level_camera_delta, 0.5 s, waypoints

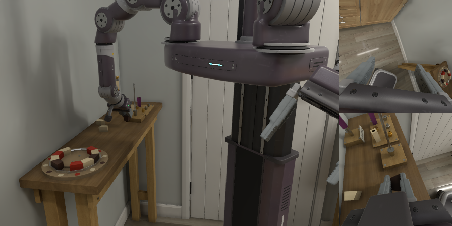R -207 399 1271, 21 67 71, 96 0 -28, 24. L 188 180 371, -57 81 -15, -69 -37 63, 94. Base. Camera 463, 0 30 95, 100 1 0

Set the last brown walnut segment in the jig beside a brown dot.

R473469450501457500476 L500500500500500500500 B500500500
